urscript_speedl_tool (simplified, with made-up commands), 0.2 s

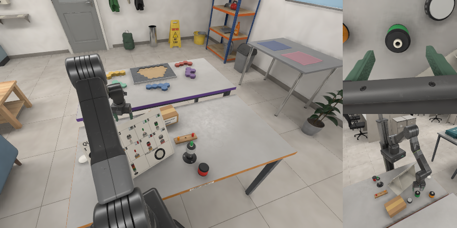R -301 721 719, 1 100 0, 100 -1 -5, 86. Base. Head -31 43. Camera 835, 0 68 73, 100 0 0

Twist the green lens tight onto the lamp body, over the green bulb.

speedl(in_tool([0.004, -0.014, 0.084, 0.03, -0.02, -0.17]), a=5)
rq_move(57)
set_base([0.000, 0.000, 0.00])
set_head([0.00, 0.00])
